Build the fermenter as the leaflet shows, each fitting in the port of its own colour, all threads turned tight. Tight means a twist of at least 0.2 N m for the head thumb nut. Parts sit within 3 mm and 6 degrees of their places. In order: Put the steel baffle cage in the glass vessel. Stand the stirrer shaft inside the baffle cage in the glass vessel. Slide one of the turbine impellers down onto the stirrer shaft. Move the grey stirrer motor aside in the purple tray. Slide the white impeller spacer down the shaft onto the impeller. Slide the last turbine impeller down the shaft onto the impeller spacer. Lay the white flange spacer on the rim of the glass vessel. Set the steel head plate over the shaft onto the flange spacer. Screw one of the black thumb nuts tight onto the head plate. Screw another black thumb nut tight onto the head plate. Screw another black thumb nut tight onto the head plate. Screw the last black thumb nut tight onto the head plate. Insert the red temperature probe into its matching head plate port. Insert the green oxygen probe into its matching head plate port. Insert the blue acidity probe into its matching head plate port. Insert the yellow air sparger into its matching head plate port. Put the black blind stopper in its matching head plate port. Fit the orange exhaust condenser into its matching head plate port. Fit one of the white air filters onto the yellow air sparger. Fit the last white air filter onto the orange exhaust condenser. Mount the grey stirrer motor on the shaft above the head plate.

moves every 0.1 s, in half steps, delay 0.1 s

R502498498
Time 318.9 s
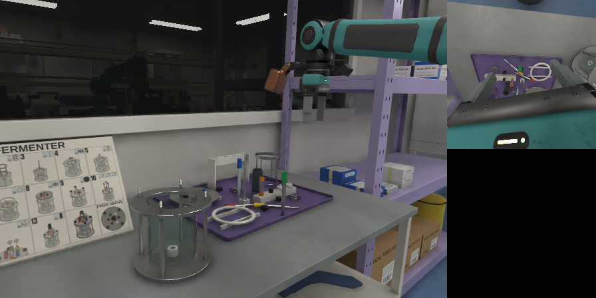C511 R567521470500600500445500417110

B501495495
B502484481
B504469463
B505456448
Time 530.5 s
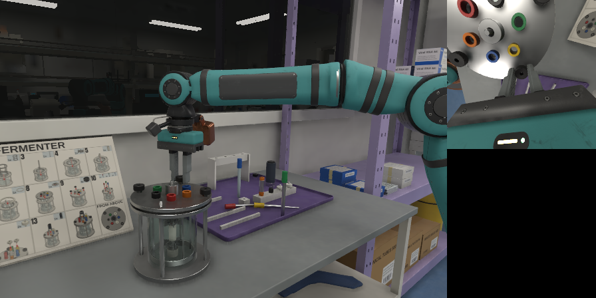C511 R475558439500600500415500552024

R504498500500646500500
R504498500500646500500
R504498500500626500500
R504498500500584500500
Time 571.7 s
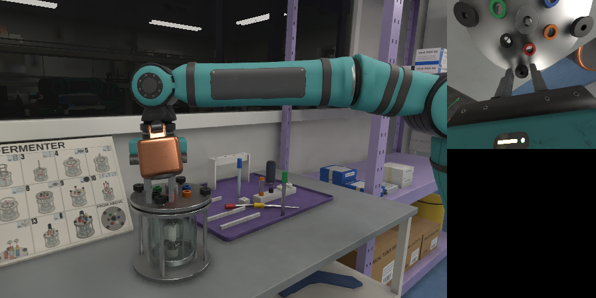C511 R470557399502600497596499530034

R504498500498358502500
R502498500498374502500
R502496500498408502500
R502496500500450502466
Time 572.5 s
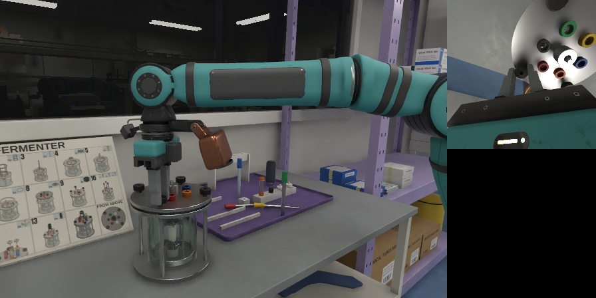C511 R470557399502600497530502595024

R504498500502636496500
R504498500504644496500
R504498500504646494500
R504498500504648494500
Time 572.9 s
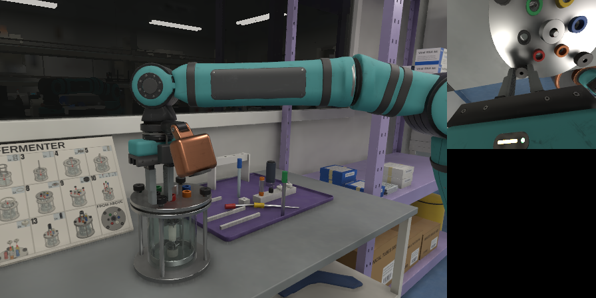C511 R470557399501600497584500555024

R502498500504648496500
R502496500504648496500
R502496500502646496500
R502496500502646496500
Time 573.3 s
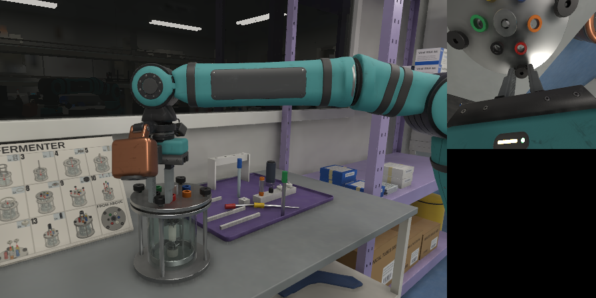C511 R470558400502600498597498475024

R502498500502648496500
R502498500502648494500
R502498500502648494500
R502498500502646496500
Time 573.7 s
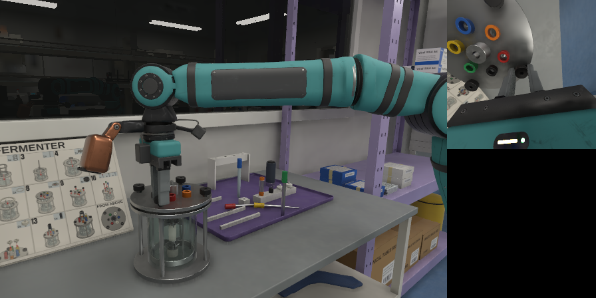C511 R470558399502600498546497411024

R502498500502648496500
R502498500504648496500
R502498500504648496500
R502498500504646496500
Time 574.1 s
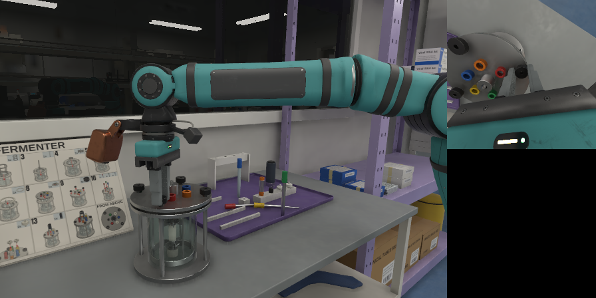C511 R470558399502600497466497406024

R502498502506646496500
R502498502506648494500
R502498502506648494500
R502498502504648494500
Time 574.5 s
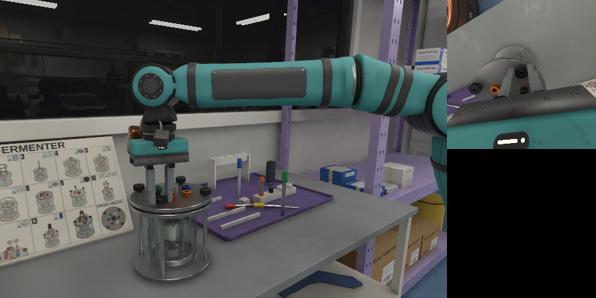C511 R470558399501600496408500462024

R502496502504646494500
R502496502504646494500
R502496502504648492500
R502496502502648492500
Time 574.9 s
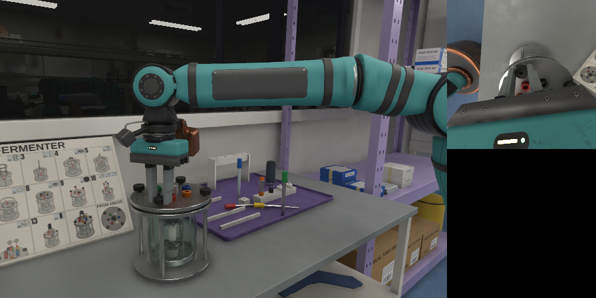C511 R470558399500600497410502543024

R504496500502648494500
R504496500500626494500
R504496500500582496500
hold
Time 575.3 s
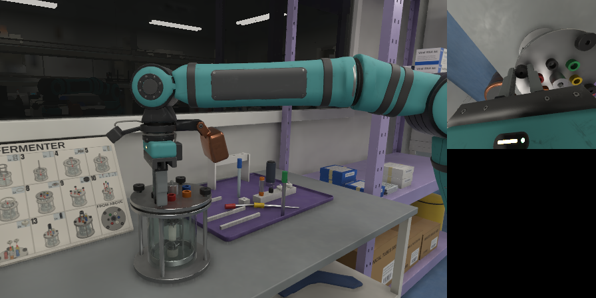C511 R470558399501600498469502595024

hold
hold
hold
R504496500498494500510
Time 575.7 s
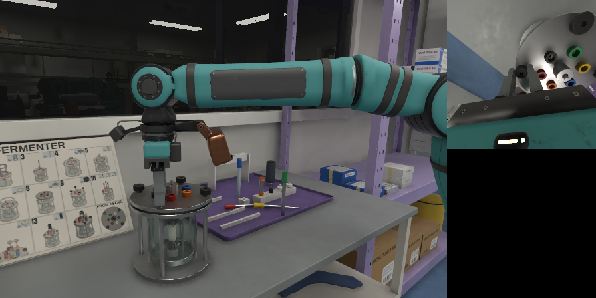C511 R470558399502600498486502599024

R504496500498480500500
R504496500498442500500
R502496500498404502500
R502496500498376502500
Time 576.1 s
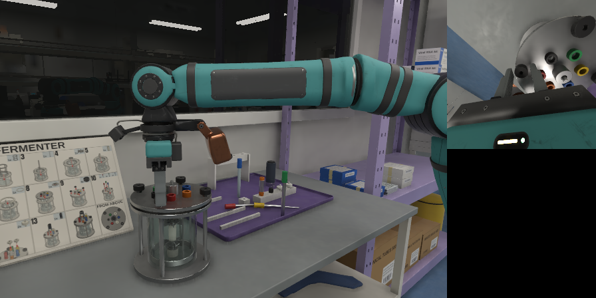C511 R470558399502600497475503597034

R502496500496364504500
R502498500496360504500
R502498500496358504500
R502498500498358504500
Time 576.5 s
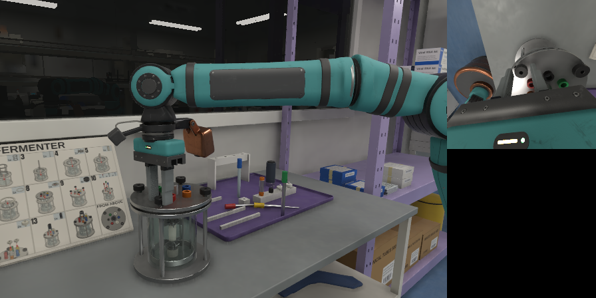C511 R470558400502600497417504556034

R504496498498358506500
R504496498498358506500
R504496500496358506500
R502496500496358504500
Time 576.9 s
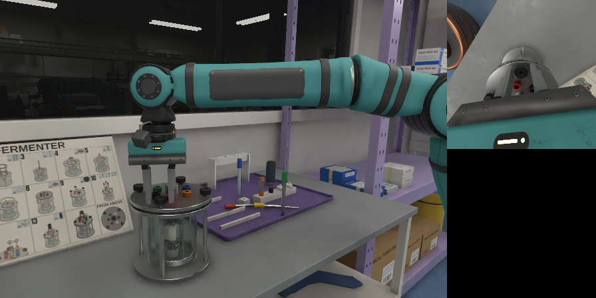C511 R470558399502600497402502479034

R502496500496358504500
R502496500496358504500
R504496500496358504500
R504498500496358506500
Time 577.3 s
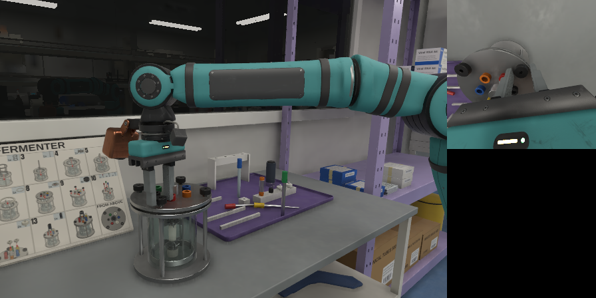C511 R470558399503600497447499415034

R504498500496358506500
R504498500496358504500
R502496500496358504500
R502496500496358504500
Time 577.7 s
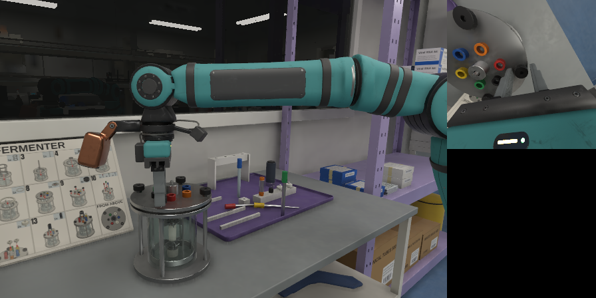C511 R470558399502600497525497403034

R502496500496358504500
R502496500496358504500
R502498500496358504500
R502498500496358504500
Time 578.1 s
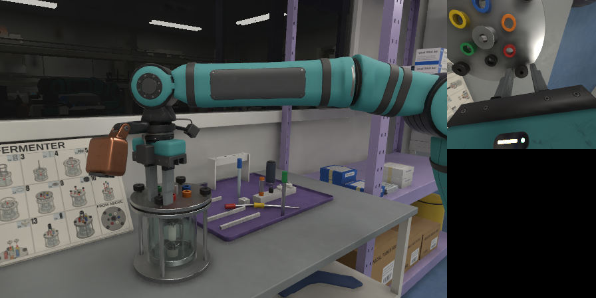C511 R470558399502600497587497451034

R504498500498358504500
R504496500498358504500
R504496500498358504500
R502496500498358502500
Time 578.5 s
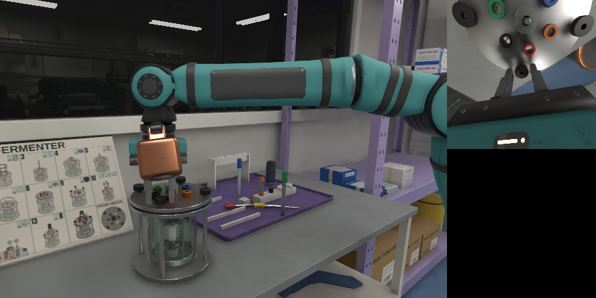C511 R470558399502600497596499528034

R502496500498358502500
R502496500498374502500
R502498500498410502500
R504498500498450502466
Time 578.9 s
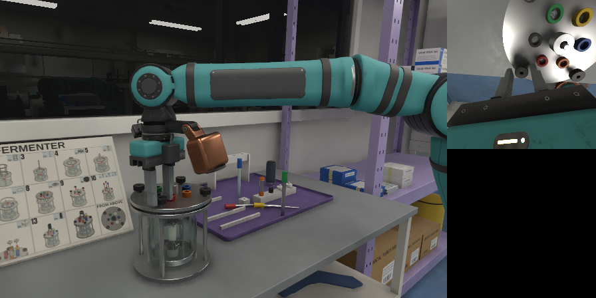C511 R470558399502600497547501588034

R502498500500486500500
R504496500502526500500
R504496500502574498500
R504496500502614496500
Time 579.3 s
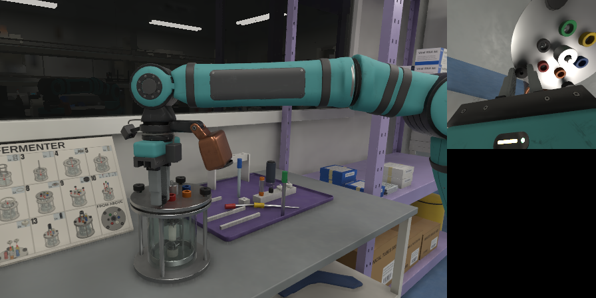C511 R470558399502600497531502595023

R504496500504636496500
R504496500504644496500
R504496500504646494500
R502496500504646494500
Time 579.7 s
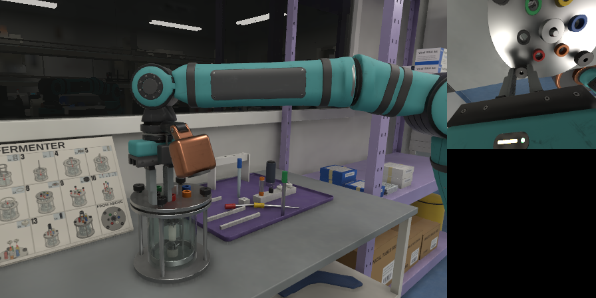C511 R470558399501600497584500554023

R502496500502646494500
R502498500502648494500
R502498500502648496500
R502498500502648494500
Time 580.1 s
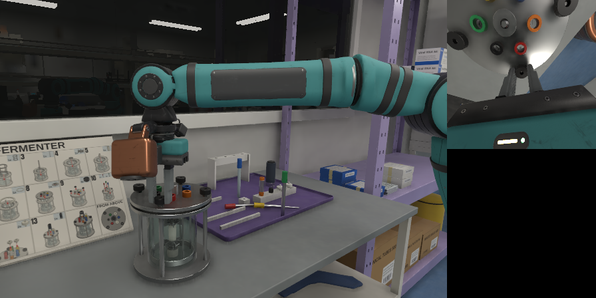C511 R470558399501600497597498474023

R502498500502648494500
R502498500502648494500
R502498500502646494500
R502498500504646496500
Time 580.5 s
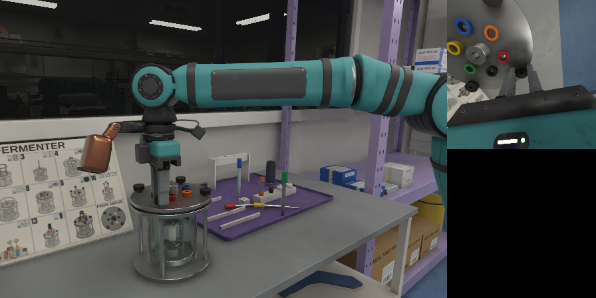C511 R470558399502600497545497411023

R502498500504646496500
R502498500504648496500
R502498500504648496500
R502498500504648494500
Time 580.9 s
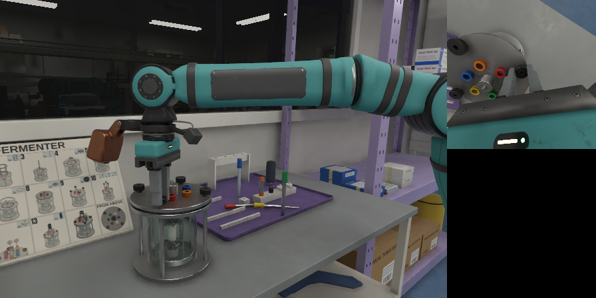C511 R470558399502600497465497406023

R502498500504648494500
R502498500504648494500
R502498500504648494500
R502498500504646492500
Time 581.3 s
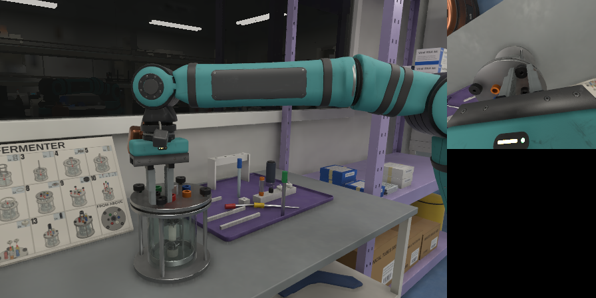C511 R470558399501600496407499463023

R502498500504646492500
R502498500504646492500
R502498500504648492500
R504498500502648492500
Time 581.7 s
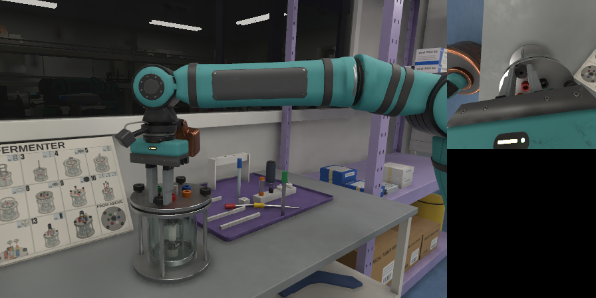C511 R470558399500600497410502544023

R504498500502648492500
R504498500502626494500
R504498500500582494500
hold
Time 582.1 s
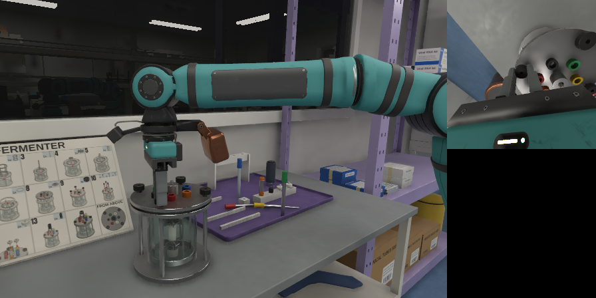C511 R470558399501600498470502595023

R504498500498514498500
hold
hold
hold
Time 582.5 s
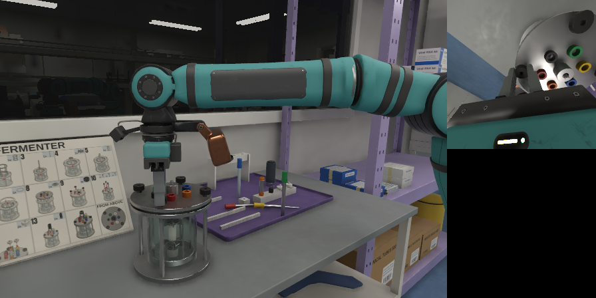C511 R470558399501600498487502599023

R504496500498492498511
R504496500498478500500
R504496500498440500500
R502496500498400502500
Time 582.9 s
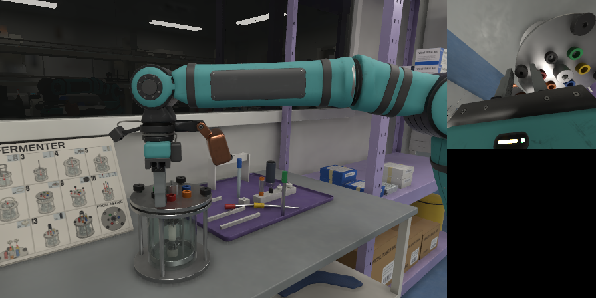C511 R470558399502600498481503598034

R502496498496372502500
R502496498496358504500
R502496500496354504500
R504496500496352506500
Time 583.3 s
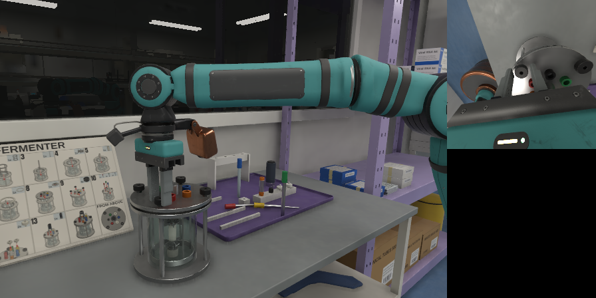C511 R470558399503600497422504563034

R504496500498352506500
R504498500498352506500
R502496500498352504500
R502498500496352504500
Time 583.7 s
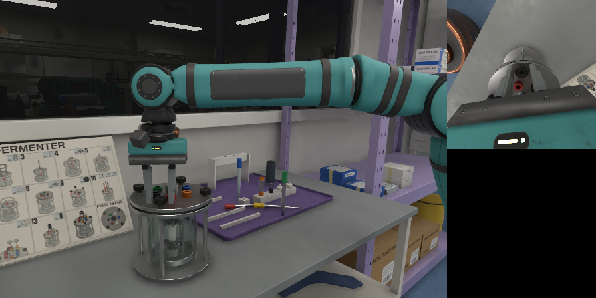C511 R470558399502600497401502484034

R502496500496352504500
R504496500496354506500
R504496500496354506500
R504496500496354506500
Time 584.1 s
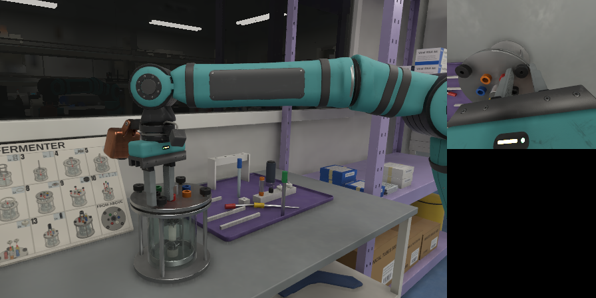C511 R470558399502600497445499416034

R502498500496352504500
R502498500496352504500
R502498500496352504500
R502496500496352504500
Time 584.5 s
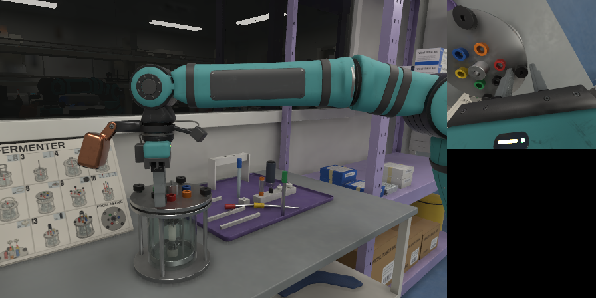C511 R470558399502600497525497403034

R504496500496352504500
R504496500496352504500
R502496500496354504500
R502496500496354504500
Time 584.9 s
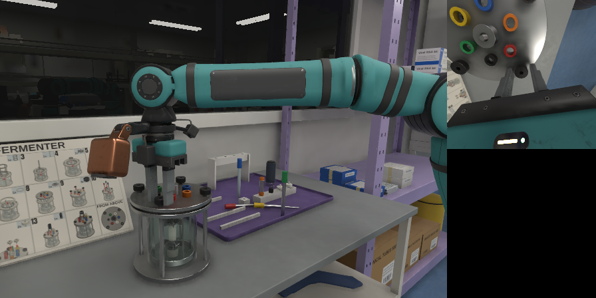C511 R470558399502600497589497454034

R502498500496352504500
R502498500498352504500
R504496500498352504500
R504496500498360502500
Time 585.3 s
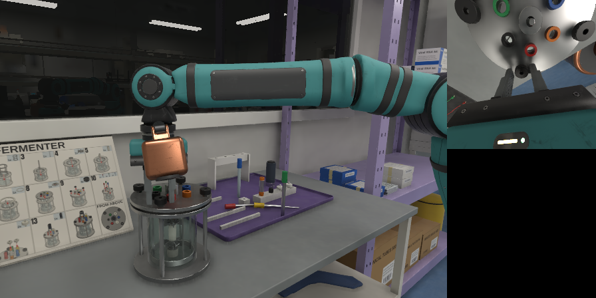C511 R470558399502600497594500535034

R504496500498392502500
R502498500498430500466
R502498500500472500500
R502498500500506500500
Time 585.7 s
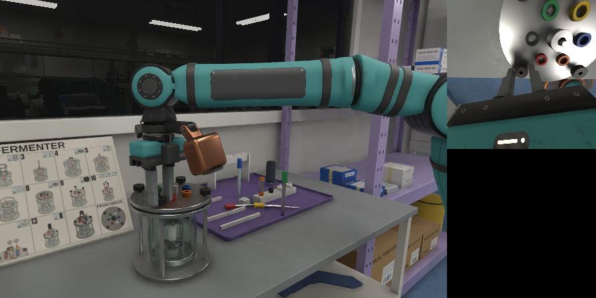C511 R470558399502600497559501581023

R502498500502554498500
R502498500502596498500
R502498500504626496500
R502498500504638496500
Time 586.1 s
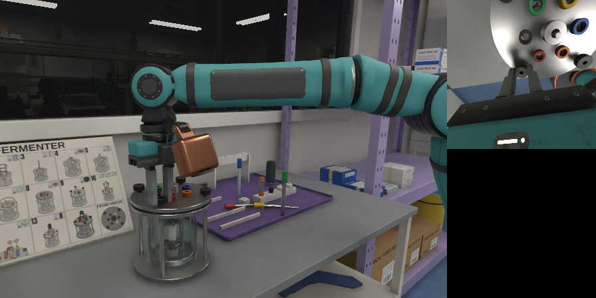C511 R470558399502600497581500559023

R502498500504640496500
R502498500504642496500
R504498500504642496500
R504498500504642494500
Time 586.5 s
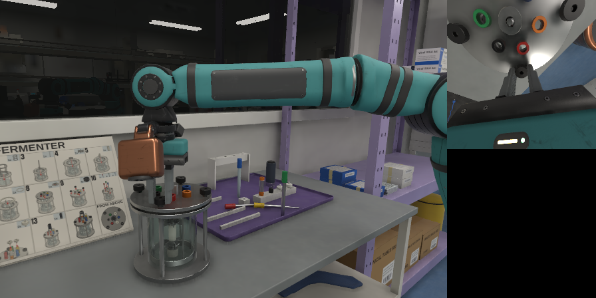C511 R470558399501600497599498483023

R504498500504642494500
R504498500502642494500
R504498500502642494500
R504498500502642494500
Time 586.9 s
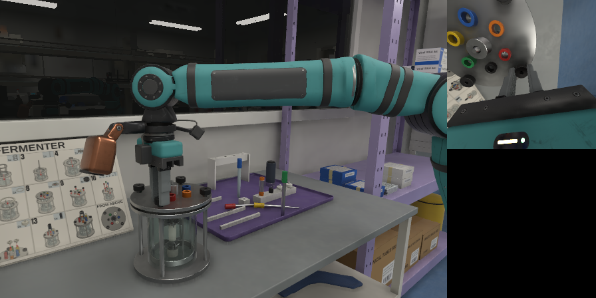C511 R470558399501600497556497418023

R504498500502642494500
R504498500502642494500
R504498500502642494500
R504498500504642494500
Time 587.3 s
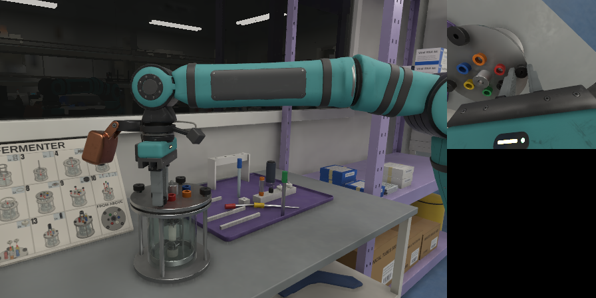C511 R470558399501600497480497402023

R504498500504642494500
R504498500504642496500
R504498500504642496500
R504498500504642494500
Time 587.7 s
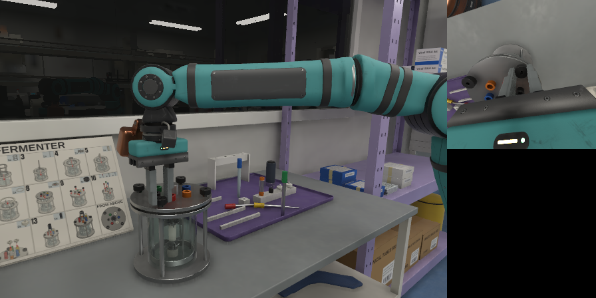C511 R470558399501600496415499447023

R504498500504642492500
R504498500504642492500
R504498500504642492500
R504498500504642492500
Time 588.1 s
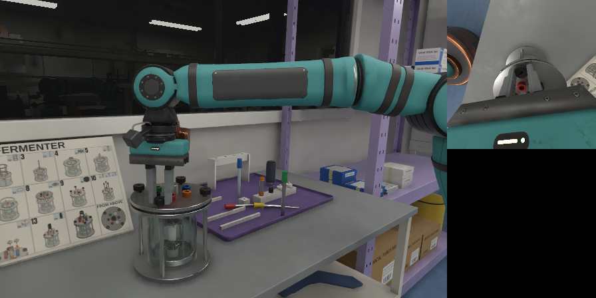C511 R470558399500600497403501524023

R504498500502642492500
R504498500502642492500
R502498500502642492500
R502498500500612494500
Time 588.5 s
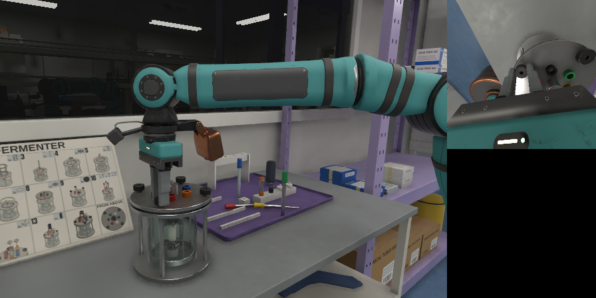C511 R470558399501600498450502586023

R502498500500568496500
hold
hold
hold
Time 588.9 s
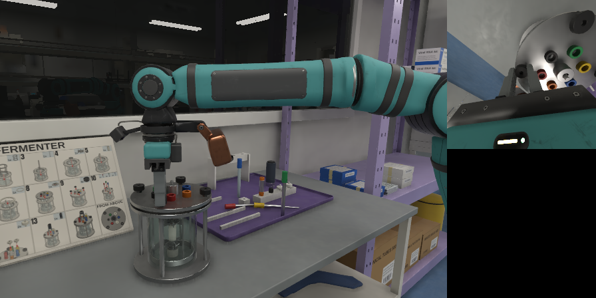C511 R470558399501600498487502599023

hold
R504496500498492498511
R504496500498478498500
R504496500498440500500
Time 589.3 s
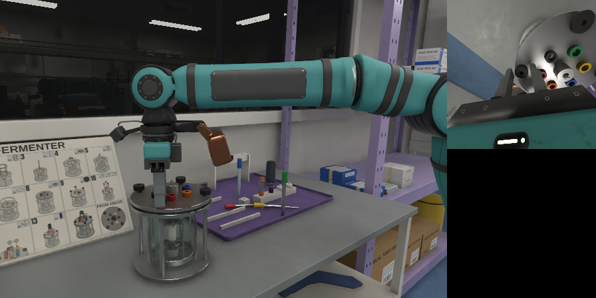C511 R470558399502600498486502599034

R504496500498402502500
R502496500496374504500
R502496500496364504500
R502496500496360504500
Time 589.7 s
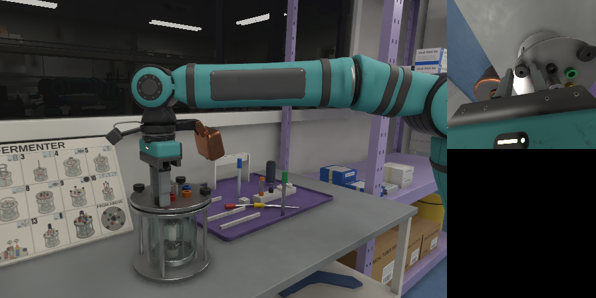C511 R470558399502600497437504578034

R504496498498358504500
R504496498498358504500
R504498498498358506500
R502498500496358506500
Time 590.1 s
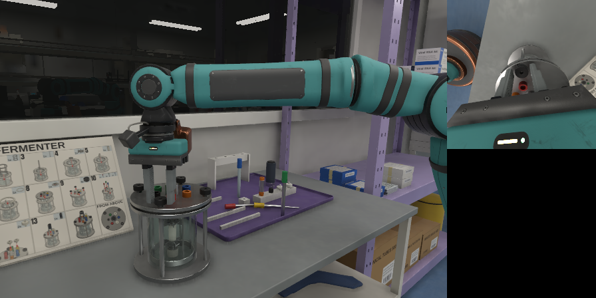C511 R470558399503600497400503509034

R502498500496358504500
R502496500496358504500
R502496500496358504500
R504496500496358506500
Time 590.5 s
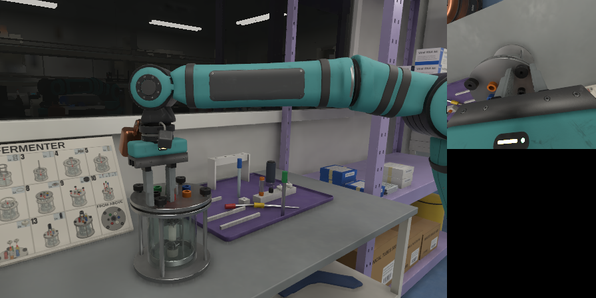C511 R470558399503600497424500435034

R504496500496358506500
R504496500496358506500
R502496500496358504500
R502498500496358504500
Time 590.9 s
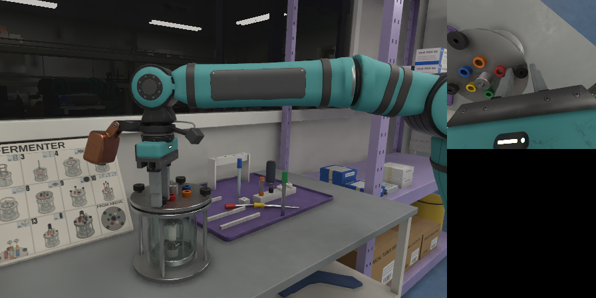C511 R470558399502600497494497400034

R502498500496358504500
R504498500496358504500
R504496500496358504500
R504496500496358504500
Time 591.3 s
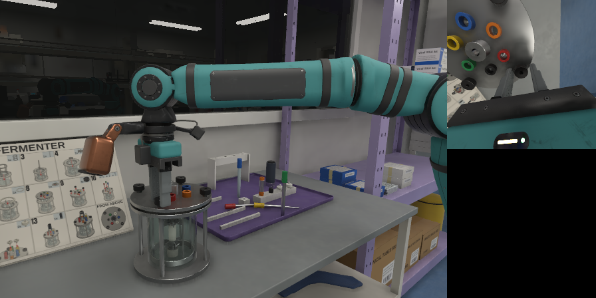C511 R470558399502600497568497427034

R502496500496358504500
R502496500498362504500
R502496500498392502500
R502498500498430502466
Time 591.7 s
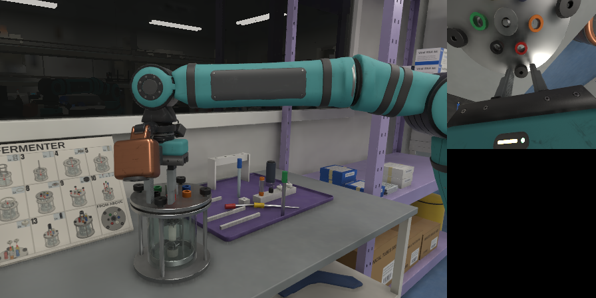C511 R470558399502600497600498497034

R502498500500470500500
R504498500500504500500
R504498500502550498500
R504498500502592498500
